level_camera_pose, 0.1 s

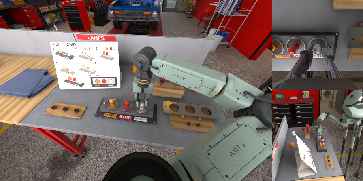R 32 429 343, 0 100 0, 99 0 -14, 30. Base. Head 8 45. Camera 510, 0 71 71, 100 0 0
R508607336500600500599500486030 B500500500 E500500

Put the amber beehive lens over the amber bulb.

R507601338500600500599500486030
